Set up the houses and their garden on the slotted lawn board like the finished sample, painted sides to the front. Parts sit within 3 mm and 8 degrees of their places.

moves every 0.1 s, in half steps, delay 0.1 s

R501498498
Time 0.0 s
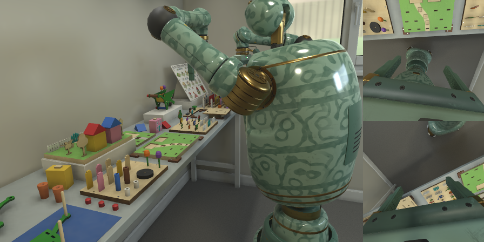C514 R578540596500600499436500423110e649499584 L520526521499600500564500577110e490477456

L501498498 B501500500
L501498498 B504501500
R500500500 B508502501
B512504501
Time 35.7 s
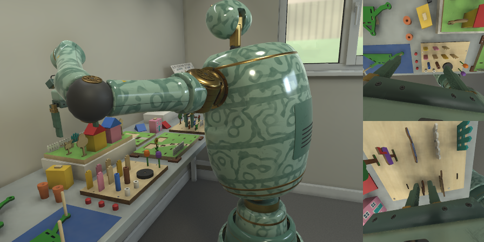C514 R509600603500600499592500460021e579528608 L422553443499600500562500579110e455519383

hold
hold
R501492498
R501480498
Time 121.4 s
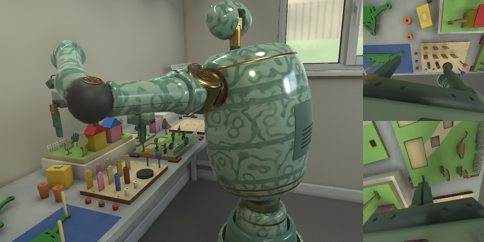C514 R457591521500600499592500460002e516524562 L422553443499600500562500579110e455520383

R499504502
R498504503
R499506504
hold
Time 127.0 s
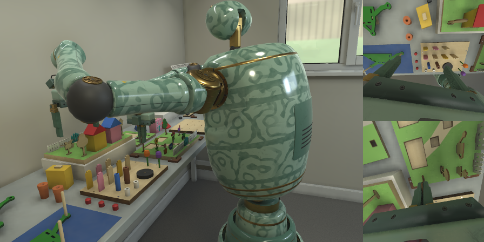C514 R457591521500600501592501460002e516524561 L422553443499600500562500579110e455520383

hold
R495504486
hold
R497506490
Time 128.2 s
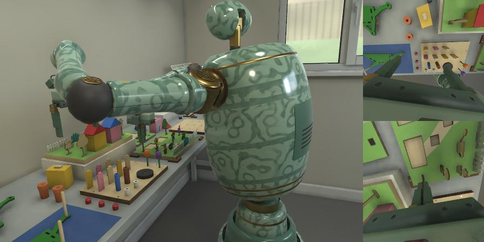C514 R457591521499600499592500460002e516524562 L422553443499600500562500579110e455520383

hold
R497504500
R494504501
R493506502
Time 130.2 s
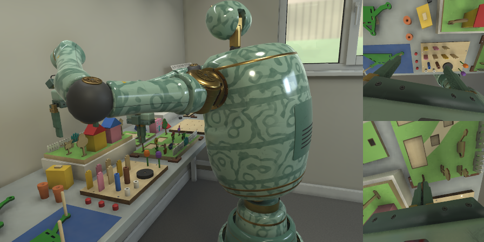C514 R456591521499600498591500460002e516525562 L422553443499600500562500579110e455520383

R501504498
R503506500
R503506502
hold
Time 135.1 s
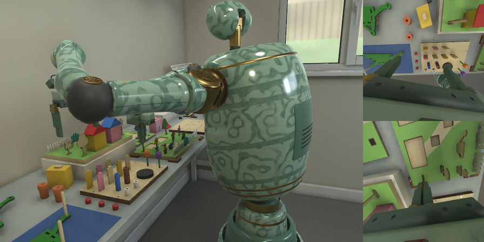C514 R457591521500600499592500461002e516525561 L422553443499600500562500579110e455520383

R496504489
R494504491
R493504490
R492504487
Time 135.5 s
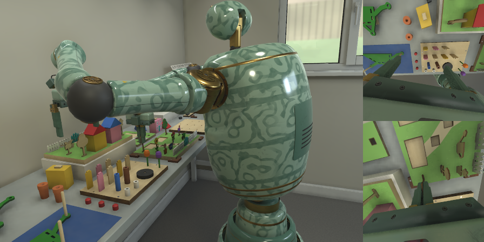C514 R456591521501600500592499461002e515525560 L422553443499600500562500579110e455520383

R491504488
R495504494
R498504496
R501504498
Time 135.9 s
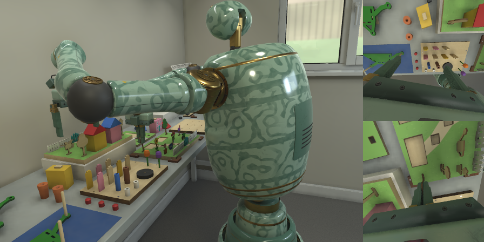C514 R456591520501600500592499462002e515525559 L422553443499600500562500579110e455520383

R503504500
R503504500
R503504500
R503506500
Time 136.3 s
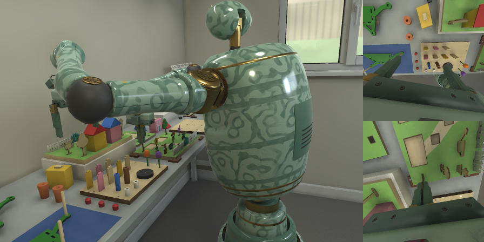C514 R456591520499600499592500462002e516525561 L422553443499600500562500579110e455520383

hold
hold
R500500500500500500500
hold
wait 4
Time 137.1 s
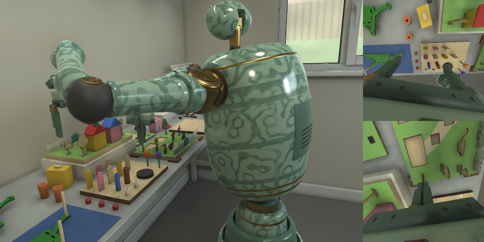C514 R456591520499600498592500461002e516525561 L422553443499600500562500579110e455520383

hold
hold
R500498500500500500520
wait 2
R503500500
R503498500
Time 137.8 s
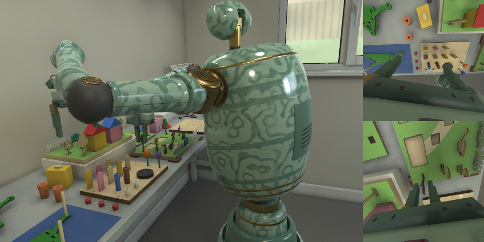C514 R456591520499600498592500461022e516525561 L422553443499600500562500579110e455520383

R502492501
R502484501501500498500
R500476500
R500474500
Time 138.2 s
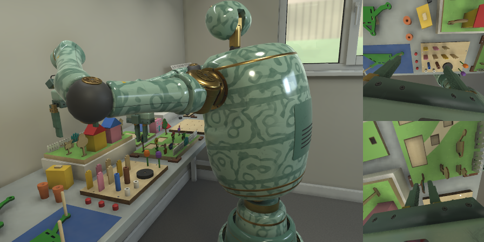C514 R456590520499600498592500461022e516524561 L422553443499600500562500579110e455520383

R500484500
hold
hold
R501498498 L500500500500500500460
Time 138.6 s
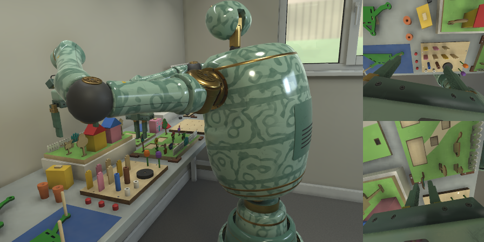C514 R456586520500600499592500461022e516522561 L422553443499600500562500579110e455520383

R503486500 L492500504500496500500
R502470501 L482502511500488500500
R506454505 L464514521500478500500
R513446510 L448528529500470500500
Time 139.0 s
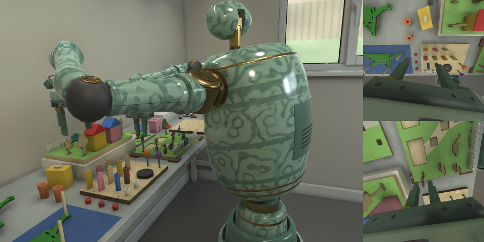C514 R456583520500600499592500461022e516520561 L420554444500600500559500581070e454519384

R530452527 L436540532499464502500
R547464545 L431548536499462502500
R563474559 L431552539499462502500
R576478569 L436556535499464502500
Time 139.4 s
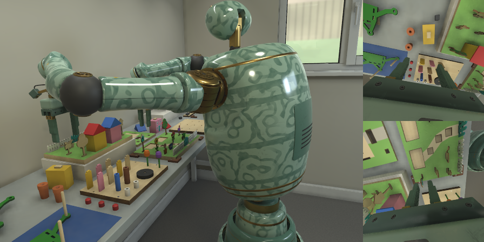C514 R462574526499600499592500461022e521513569 L407562451500600499537501593070e447517393

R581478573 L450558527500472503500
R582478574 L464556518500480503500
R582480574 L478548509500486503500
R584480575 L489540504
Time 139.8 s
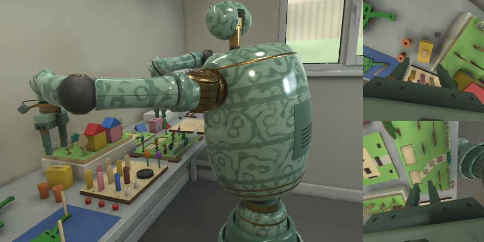C514 R478569541499600499592501461022e535509586 L395574457500600498517502599070e442519403

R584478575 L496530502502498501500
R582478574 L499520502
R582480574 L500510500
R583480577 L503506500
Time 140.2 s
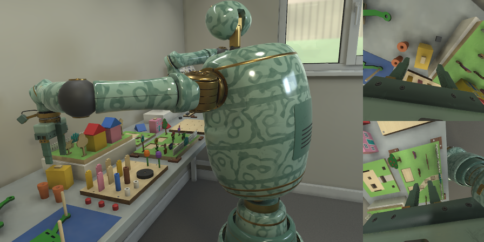C514 R495564557499600499592501461022e555507599 L394581457500600499513501599070e441522404

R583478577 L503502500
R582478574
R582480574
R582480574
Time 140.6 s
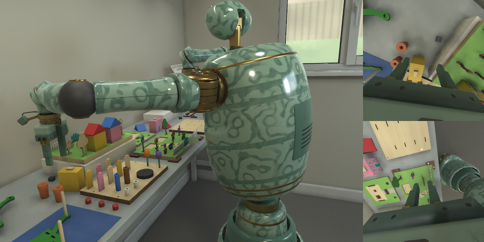C514 R512560573499600499592501461022e577507605 L394582457500600499513501599070e441522404

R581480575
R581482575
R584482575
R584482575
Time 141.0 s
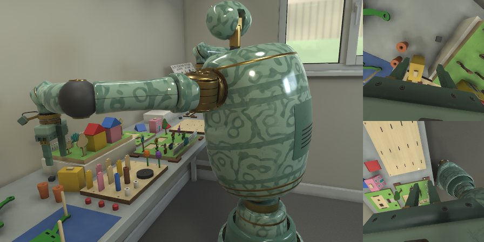C514 R529556589499600499592500461022e599511606 L394582457500600499513501599070e441522404

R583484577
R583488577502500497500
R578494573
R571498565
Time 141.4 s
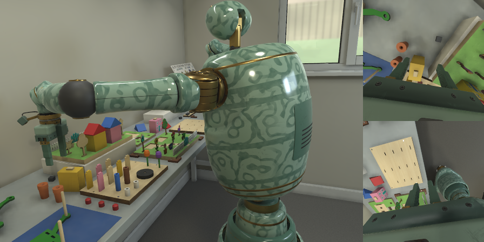C514 R546552605499600499592500461022e616516602 L394582457500600499513501599070e441522404

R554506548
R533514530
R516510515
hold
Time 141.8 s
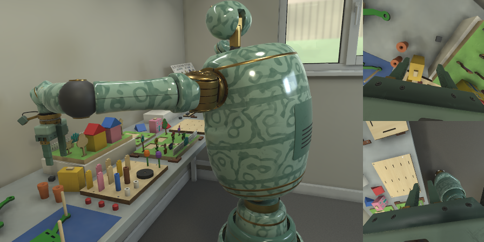C514 R557553616500600500592500461022e624520599 L394581457500600499513501599070e441522404

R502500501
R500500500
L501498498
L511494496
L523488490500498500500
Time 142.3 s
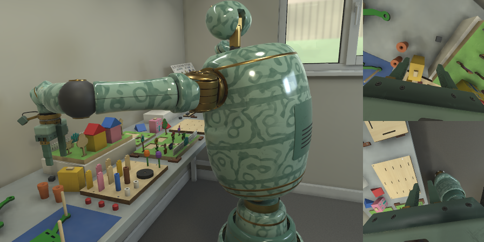C514 R558554616500600500592500461022e624520599 L394581457500600499513501599070e441522404

L539482482
L548480476500498500500
L544490478500496500500
L532504484
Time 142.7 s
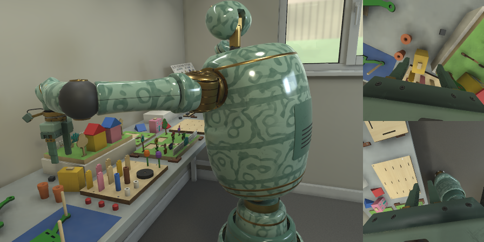C514 R558554616500600500592500461022e624520599 L400579455499600499512501599070e445521397

L519514492
L508516496
L501512498
L500506500
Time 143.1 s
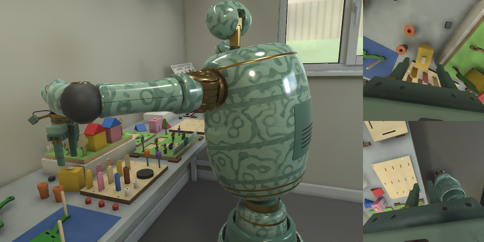C514 R558554616501600500592499461022e624520599 L406580452499600499511501599070e447522393

hold
hold
L502510501
L503522502500502500500
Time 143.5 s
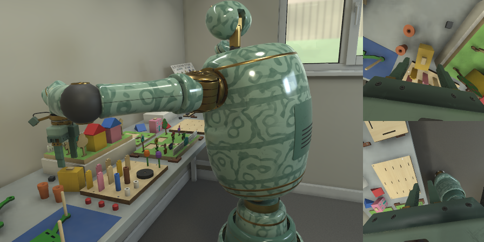C514 R558554616500600500592500461022e624520599 L406581452500600499511501599070e447523393

L503536502
L503546500
L501544498e498504503
L501534498
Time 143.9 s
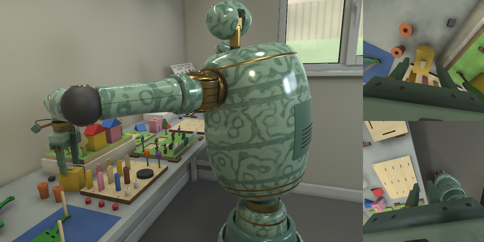C514 R558554616500600500592500461022e624520599 L406589453500600499512501599070e446525394

L500522500
L500516500
L500508500
L500504500
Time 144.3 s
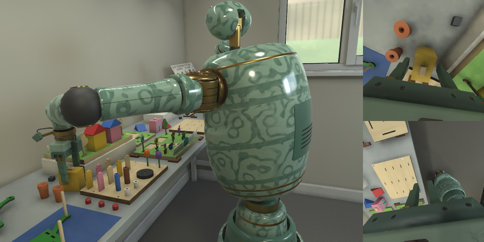C514 R558554616500600500592500461022e624520599 L406595453500600499512501599070e446525395

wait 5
L501498498
hold
hold
hold
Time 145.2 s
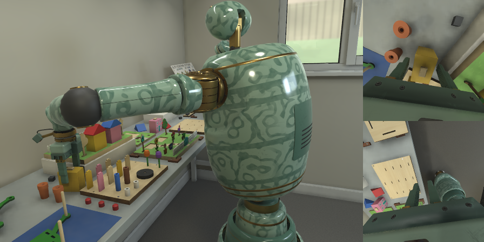C514 R558554616500600500592500461022e624520599 L406595452500600499512501599070e446525395

L501498498500500500463
hold
hold
hold
hold
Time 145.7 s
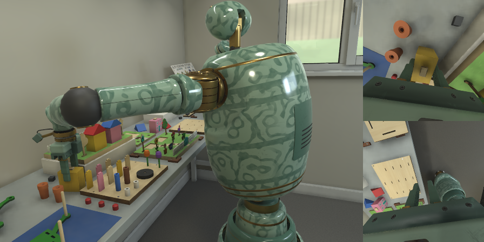C514 R558554616500600500592500461022e624520599 L406595452500600499512501599043e446525395

hold
L500492500
L500478500
L502454501
L502428501
L502406501
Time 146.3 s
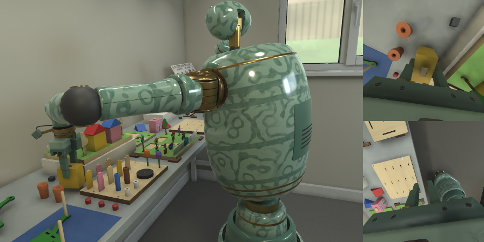C514 R558554616501600500592499461022e624520599 L406590453500600499512501599043e446524394

L504392505500502500500
L507388510500506500500
L513390520498510499500
L518398529498514499500
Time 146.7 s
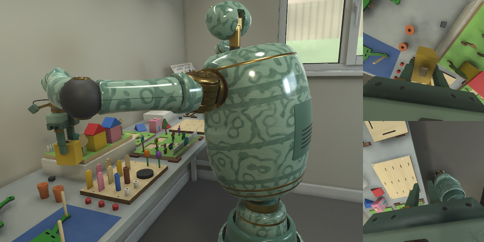C514 R558554616501600500592500461022e624520599 L407572453499600499513501599043e447519394

L524410538498520499500
L531426548500524500500
L537446558500528500500
L543466567500532500500e488468543
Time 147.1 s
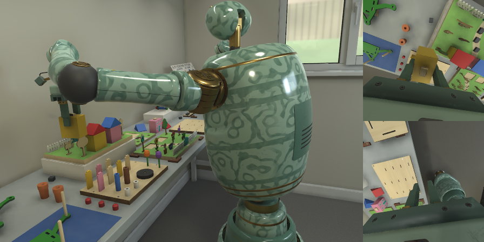C514 R558554616501600500592499461022e624520599 L412550462499600499527501596043e444511400

L548482576501538498500e487474548
L553494582501542498500
L553500582501542498500
L553500582501540498500
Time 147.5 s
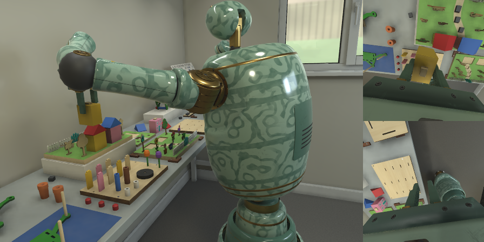C514 R558554616501600500592499461022e624520599 L421545478499600499552501585043e441506411

L555500583501542498500
L555498583500542500500
L555500583500542500500
L552500584501542498500
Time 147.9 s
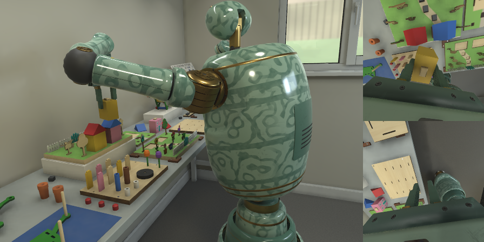C514 R558554616501600500592500461022e624520599 L433545496500600498576501565043e438503426

L552500584503542500500
L555502583503540500500
L555506583501540498500
L553510582500542500500
